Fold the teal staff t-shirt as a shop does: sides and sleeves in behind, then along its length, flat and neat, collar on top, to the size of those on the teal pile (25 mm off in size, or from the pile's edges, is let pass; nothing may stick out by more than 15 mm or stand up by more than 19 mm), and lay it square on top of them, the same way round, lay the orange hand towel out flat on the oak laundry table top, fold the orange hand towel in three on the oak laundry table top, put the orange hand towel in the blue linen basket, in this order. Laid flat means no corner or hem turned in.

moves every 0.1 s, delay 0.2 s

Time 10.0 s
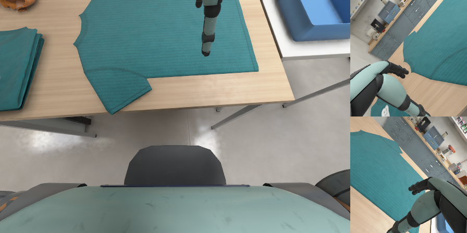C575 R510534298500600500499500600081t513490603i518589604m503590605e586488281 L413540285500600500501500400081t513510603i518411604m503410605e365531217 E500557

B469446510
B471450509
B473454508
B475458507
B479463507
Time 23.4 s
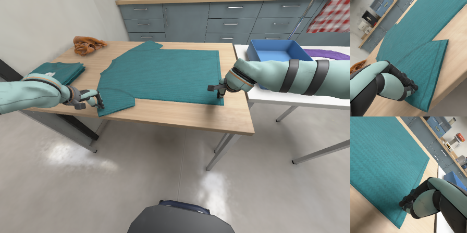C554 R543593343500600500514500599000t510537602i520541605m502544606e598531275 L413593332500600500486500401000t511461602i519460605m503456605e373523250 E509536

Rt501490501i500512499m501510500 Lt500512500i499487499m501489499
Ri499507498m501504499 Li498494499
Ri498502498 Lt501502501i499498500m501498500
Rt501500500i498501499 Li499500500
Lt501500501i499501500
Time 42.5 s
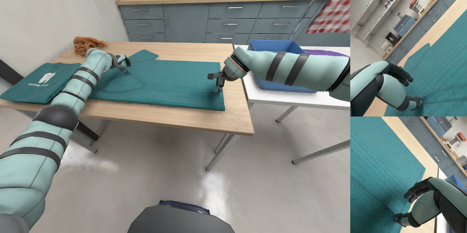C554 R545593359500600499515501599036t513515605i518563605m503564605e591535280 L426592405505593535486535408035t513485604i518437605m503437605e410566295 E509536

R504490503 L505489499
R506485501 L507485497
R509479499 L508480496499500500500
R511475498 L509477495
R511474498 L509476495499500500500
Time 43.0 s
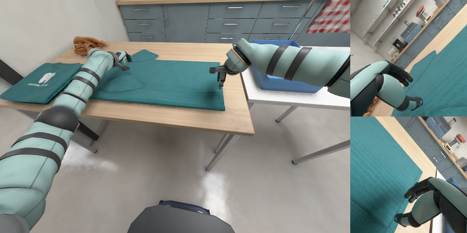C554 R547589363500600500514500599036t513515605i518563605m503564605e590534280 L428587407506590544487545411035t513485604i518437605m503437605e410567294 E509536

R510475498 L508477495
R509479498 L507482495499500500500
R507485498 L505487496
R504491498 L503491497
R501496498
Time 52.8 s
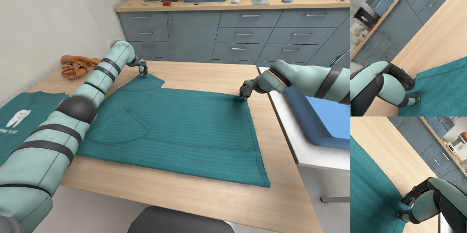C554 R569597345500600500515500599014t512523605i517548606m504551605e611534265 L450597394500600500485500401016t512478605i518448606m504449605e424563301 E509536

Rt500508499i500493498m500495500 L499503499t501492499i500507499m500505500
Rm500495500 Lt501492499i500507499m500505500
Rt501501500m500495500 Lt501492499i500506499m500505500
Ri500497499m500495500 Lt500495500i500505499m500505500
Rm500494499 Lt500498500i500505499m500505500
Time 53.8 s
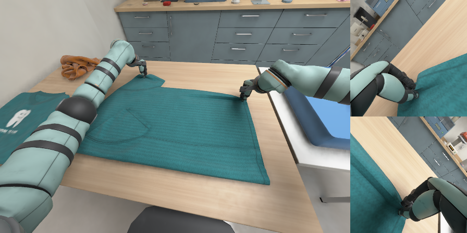C554 R569597345500600500515500599000t512528605i518540605m504542605e611534265 L450597394500600500485500401000t512471605i518459605m504459605e424563302 E509536

hold
Rt504533484 Li497521488
hold
hold
hold
hold
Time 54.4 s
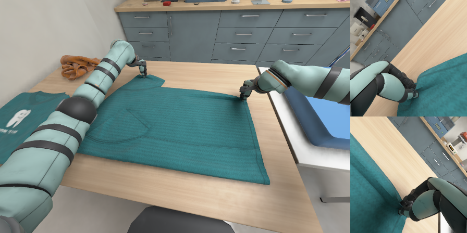C554 R569597345500600500515500599000t513529605i518540605m504543605e611534265 L450597394500600500485500401000t513470605i518459605m505460605e424563302 E509536

hold
hold
hold
L499502499
hold
L500503499
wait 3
R500500500 L499499498
R500499499 L499495497
R500497498 L499489495
R500494496 L499482492501500500500
R499492495 L498478488
R499491494 L498476485
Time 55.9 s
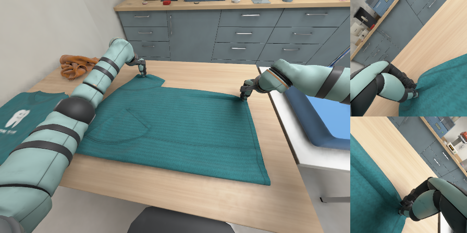C554 R569597344500600499515501599000t513529605i518540605m504543605e611534264 L450595392500600500485500401000t513470605i518459605m505460605e422563300 E509536

R499491494 L498476483
R499491494 L497476482
R499492494 L497477482
R499492493 L497478481
R499492492 L497479479
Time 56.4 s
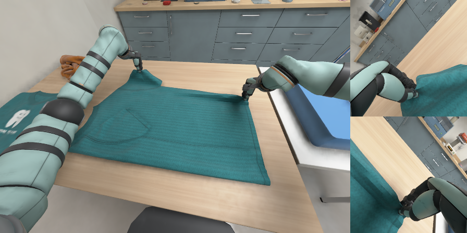C554 R569593342500600500515500599000t513529605i518540605m504543605e613531262 L449584386500600501485501401000t513470605i518459605m505460605e415562298 E509536

R499492492 L497479478
R499493492 L497480478
R499493492 L496482477
R499494491 L496483476
R498494491 L496484475
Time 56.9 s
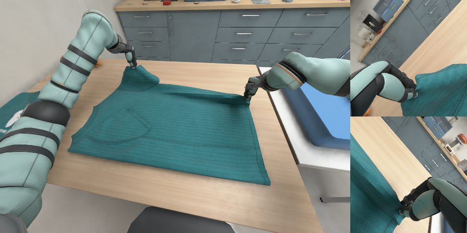C554 R568589338500600500515500599000t513529605i518540605m504543605e614529260 L447572374500600501485501401000t513470605i518459605m505460605e407560295 E509536

R499494491 L496486474
R499495491 L496488473499500500500
R499495490 L496489472
R498496490 L496491472
R498497490 L496494472
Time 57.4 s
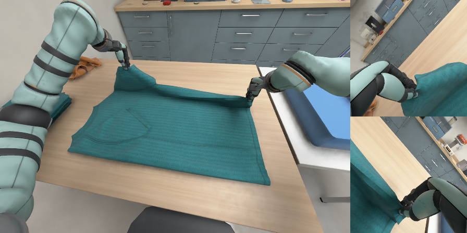C554 R568586334500600500515500599000t513529605i518540605m504543605e616527257 L445564360500600501485501401000t513470605i518459605m505460605e397557290 E509536

R499497490 L495496472
R499498490 L495499471
R498499490 L496501471
R499500490 L496504472e486499485
R499501490 L496506473e487501485
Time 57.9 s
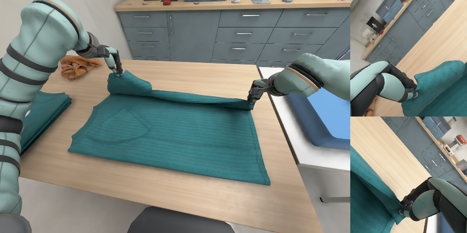C554 R567585329500600500515500599000t513529605i518540605m504543605e617526255 L443562345500600501485501401000t513470605i518459605m505460605e387553282 E509536

R499502490 L496509474e486501483
R499503491 L496511474e487501483
R498503491 L496513475e488502483
R499503492 L496515476e489504483
R499503492 L496515477e490505483
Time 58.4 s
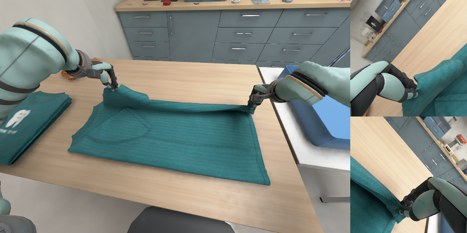C554 R566586324500600500515500599000t513529605i518540605m504543605e619526253 L441567330500600501485501401000t513470605i518459605m505460605e378552271 E509536

R499504492 L496516478e491507483
R499505492 L496518479e493509484
R499505492 L497519479e493511484
R499505493 L497520480e495514485
R499505494 L497519482e496515486
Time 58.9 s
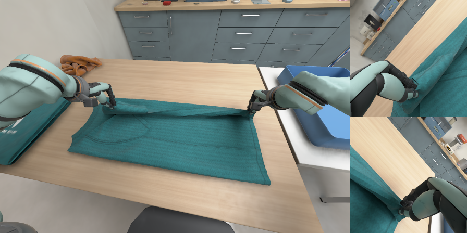C554 R565589320500600500515500599000t513529605i518540605m504543605e620527252 L439576318500600501485501401000t513470605i518459605m505460605e372554261 E509536

R500504495 L498515485e498513489
R500502496 L497510489500499500500e497501490
R500502496 L494507492500497500500e490447485
R500502496 L497508492500499500500e497396486
R500502496 L501510490500502501500e511404493
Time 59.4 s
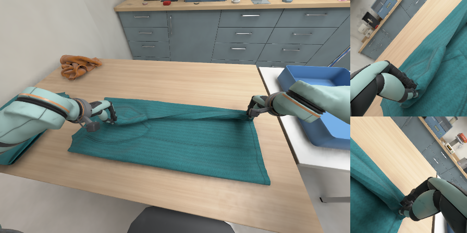C554 R565592318500600500515500599000t513529605i518540605m504543605e620528251 L437586310500600501486501401000t513470605i518459605m505460605e369560252 E509536

R500503496 L501511489e512451498
R500503497 L501510491499501499500e506484500
R499501498 L499508493e503493500
R499500497 L499505494e502496501
hold
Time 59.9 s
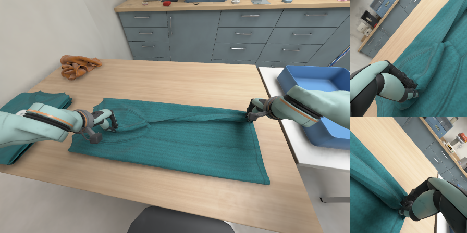C554 R565595316500600500515500599000t513529605i518540605m504543606e620529251 L437592305500600500486500401000t513470605i518459605m505460605e370525248 E509536

R501499499
hold
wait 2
L499499499
hold
L499499499
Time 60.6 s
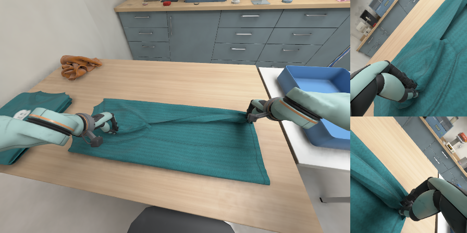C554 R565595316500600500515500599000t513529605i518540605m504543606e621529251 L437594304500600500485500401000t513470605i518459605m505460605e371525248 E509536

hold
hold
L500498499
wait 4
R500498499t503528487i498485492m500492495 L499498499t503471486i497517491m499506496
R500498499501500500500t501511496i499503500m500504499 L499497499t501489495i499498500m498493500
R500497498t500492500i500518501m500517501 L500496499t500509499i500485501m499484501
Rt500486500i500521500m501521500 L500496498501501500500t500516500i500483500m499481501
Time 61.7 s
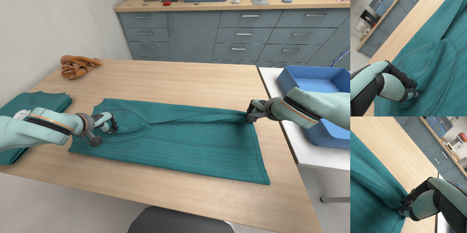C554 R565595316500600500515500599000t512529605i518541605m503543605e621529251 L436594304500600500486500401000t513470605i518459605m505460605e370525247 E509536

Rt501482500i500521499m501518500 L500496498t500520500i499479499m499485500
R500497498t500489500i500512499m500508499 Lt500512500i499487499m499489500e503494501
R500497497t500496500i500504500m500502500 L500497497499500500500t500504500i500494500
R500498495 L499498495497500501500m500497500
R499499493 L499498494496500501500
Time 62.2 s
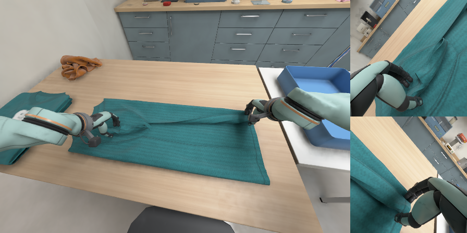C553 R565594315500600500515500599037t513515604i518564605m504564605e621529251 L436593304500600500485500401035t513485604i517436605m503438605e370526246 E509536

R499499492 L498498493495500501500
R498499490 L498498491493500501500
R498499488 L498498490492500501500
R498499487 L498497490492500501500
R498498488 L498497489492500502500
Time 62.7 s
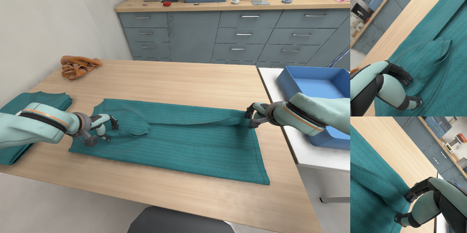C553 R564594311500600501515499599036t512515605i517564605m504563605e622529249 L436593300498599490485490402036t513485605i518436606m503437605e370526246 E509536

R498498487 L498497489492500502500
R498499486 L497497489492500501500
R498498485 L497496488491500501500
R498497485 L497496487491500502500
R498497485 L498495487491500502500
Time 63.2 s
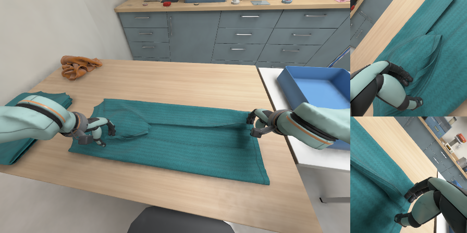C553 R563594304500600501515499599036t512515605i517564605m504563605e623528247 L434592294496597474485474405036t513485605i518436606m503437605e370526245 E509536

R497497486e500496499 L498494489491500501500
R497496490e493479503 L498493493493500501500e502497502
R498494492e486461503 L499492497495500501500
R500491494e477446502 L501490500
R502487495e469439500 L502487502501500500500
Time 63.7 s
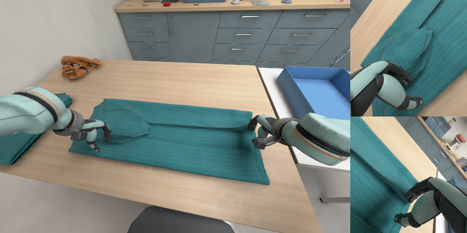C553 R562593298500600501515499599036t512515605i517564605m504563605e622523245 L433589289494591460486459410036t513485605i518436606m503437605e370525245 E509536

R505481495e470445492 L503483504504500500500
R508476495500501499500e484465483 L505478506504500499500
R508474496e500486478 L507475509504500499500
R507474497e508498477 L508475511503500500500
R506478497e509503481 L507479511503500500500
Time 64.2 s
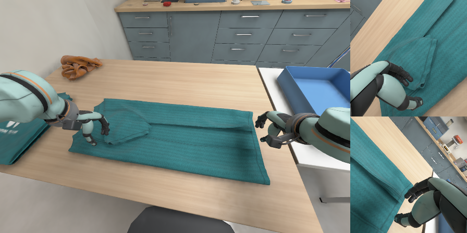C553 R564584295500600501515499599036t512515605i517564605m504563605e611497240 L435581292494593463486462408036t513485605i518436606m503437605e371524246 E509536

R504484498e508505487 L505485508
R502489498 L502490504
hold
L500498499
hold
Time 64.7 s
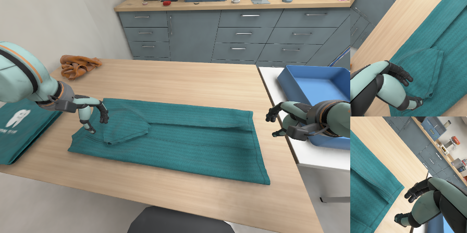C554 R566575294500600501515499599036t512515605i517564605m504563605e615497230 L437572296494594466486466407036t513485605i518436606m503437605e373521249 E509536

hold
hold
R501499499
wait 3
B499503496
B496510485
B493519470
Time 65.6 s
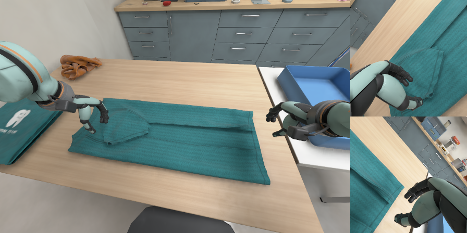C554 R566575294500600501515499599036t512515605i517564605m504563605e615497230 L437572296494594466486466407036t513485605i518436606m503437605e373520249 E509536

L497499498501500499500 B490529456
R497497498 B487537445
B485542437
B485545432
B485546430
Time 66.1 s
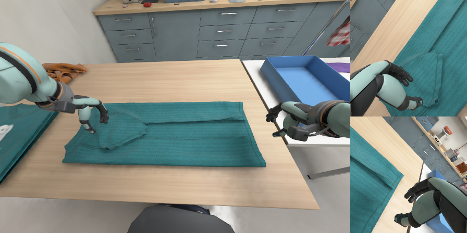C554 R566575294500600501515499599036t512515605i517564605m504563605e617497234 L437572296495594467485466407036t513485605i518436606m503437605e373521246 E509536

L500499500 B485545432
B486542437
B487537445
B489530456
B493520469
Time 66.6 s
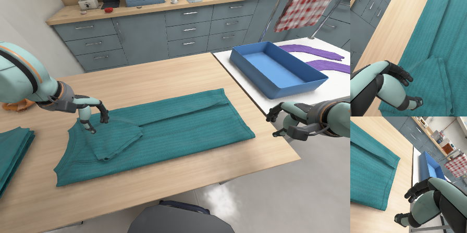C554 R566575295500600501515499599036t512515605i517564605m504563605e617498233 L437572296495594467485466407036t513485605i518436606m503437605e374521247 E509536

B497510483
hold
hold
hold
hold
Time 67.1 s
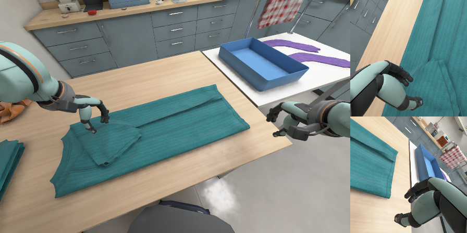C554 R566575295500600501515499599036t512515605i517564605m504563605e616498230 L438572296495594466485466407036t513485605i518436606m503437605e373520249 E509536

hold
hold
hold
hold
L500498499
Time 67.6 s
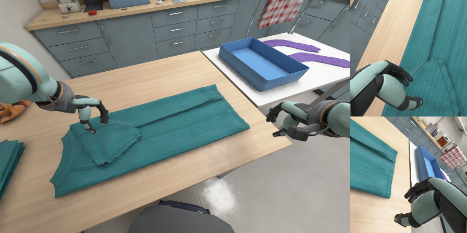C554 R566575294500600501515499599036t512515605i517564605m504563605e616497230 L437572296495594467485466407036t513485605i518436606m503437605e373521249 E509536

L497496502501499499500
L493494507503498498500
L488491512504497497500
L484489517505495496500
L479487522507494494500e492517493
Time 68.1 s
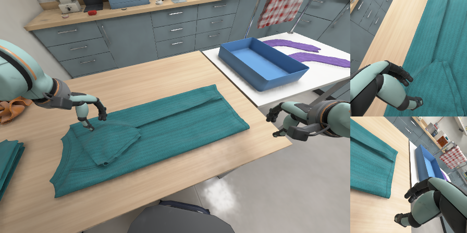C554 R566575294500600501515499599036t512515605i517564605m504563605e616497230 L435571299498595469487469406036t513485605i518436606m503437605e372522248 E509536

L475487525508494492500e491524493
L472488527508493491500e491530495
L471492529508493490500e493535499
L473497530507495489500e496538505
L478503532506497488500e500544510
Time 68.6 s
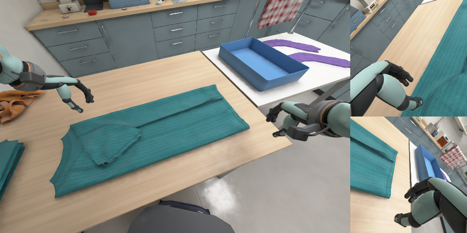C554 R566575294500600501515499599036t512515605i517564605m504563605e616497230 L422565313515597482495483402036t513485605i518436606m503437605e367534243 E509536

L487510535506500488500e506547520
L500515539505502488500e513547529
L516518541503506488500e522544539
L533520543503510490500e531540547
L551518543503513493500e539533553
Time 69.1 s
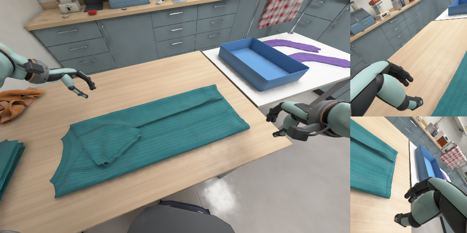C554 R566575294500600501515499599036t512515605i517564605m504563605e616497230 L416570334538592491493493400036t513485605i518437606m503437605e369558251 E509536

L567512540503516496500e547522556
L580505535504519499500
L588497527506520502500
L591490518508521505500
L590485511509521508500e561481541
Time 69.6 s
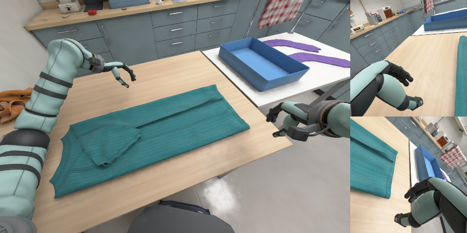C554 R566575294500600501515499599036t512515605i517564605m504563605e616497230 L450578356541589482462499407036t513485605i518437606m503437605e391572280 E509536

L586481504510520510500e559474534
L577479497511518510500e555472526
L567479493511516511500e550472518
L556480491511514511500e545473512
L545482491510511509500e538477507
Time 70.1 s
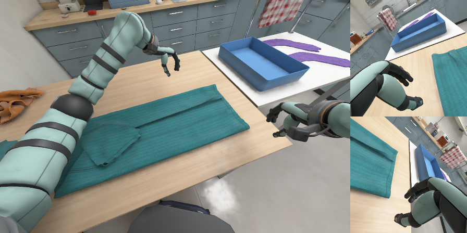C554 R566575294500600501515499599036t512515605i517564605m504563605e615497229 L496570360518597485430502429036t513485605i518437606m503437605e423561301 E509536

L534484492509509507500e530481503
L523488493507506505500e521486501
L513492495504503503500
hold
hold
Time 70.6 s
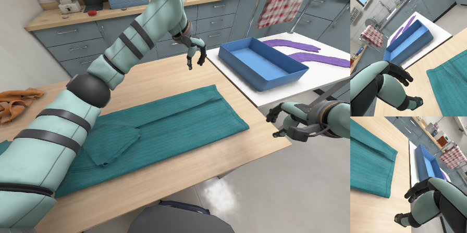C554 R566575294500600501515499599036t512515605i517564605m504563605e615497230 L516563358501600499418500442036t513485605i518437606m503437605e441548305 E509536

L499498499500500500500
hold
Rm500501500 Lm500499500
R498498500500502500500t500498500i500502500m500502500 L501500499500501500500t500502500i500498500m500498500
R497498501500505500500e496499510 L504502500500502500500
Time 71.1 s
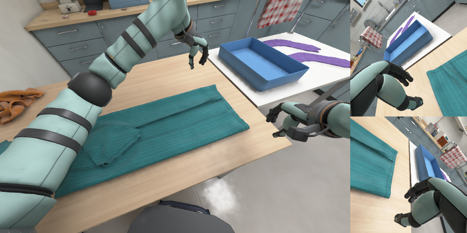C554 R566575294500600501515499599036t512515605i517564605m504563605e615497230 L516562357500600500418500443036t513485605i518437606m503437605e443547305 E509536

R496499503500509500500e494499515 L507505501501503499500
R494499505500512500500e490497521 L511507502501504499500
R493499506500514500500e488497525 L514509502500505500500
R493499506501515500500e486498526 L514510501500505500500
R493500506500516500500e486500526 L513511501500505500500
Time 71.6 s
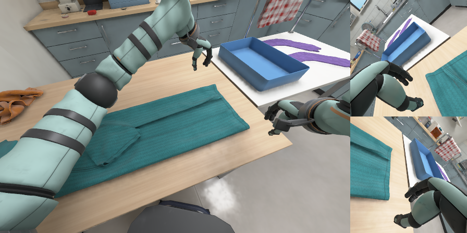C554 R564575296500600500531500595040t512513605i518565605m504565605e612496235 L521566359500600500415500447039t513487605i518435606m503435605e446548305 E509536

R493501507500516500500e486503527 L512512501501505500500
R493502507500516500500e486504526 L511512501501505500500
R493502507500516500500e485502524 L510512501500505500500
R493502507500516500500 L509513501500505500500
R493502507500516500500 L508513500501505499500
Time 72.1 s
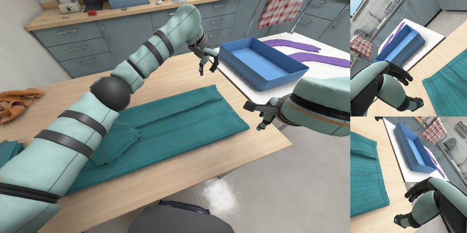C554 R560577300500600500558500581040t512513605i518565605m504565605e605496248 L528573360499600500410500456039t513487605i518435606m503435605e455550304 E509536

R493504506500515500500 L507514499501505499500
R493504506501515500500 L506514500500505500500
R494505507501516500500 L505514500500504500500
R494506507500516500500 L504514499
R494512507500515500500 L502515499
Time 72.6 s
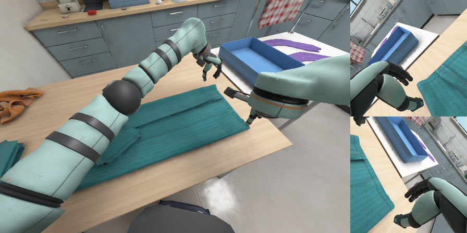C554 R557579304500600500580500560040t512513605i518565605m504565605e595496259 L533582361500600500406500465039t513487605i518435606m503435605e462551302 E509536

R494520507500514500500 L501514499
R495522505500512500500 L501511498
R497517503500508500500 L501508498
R498509501501504500500 L500504498
hold
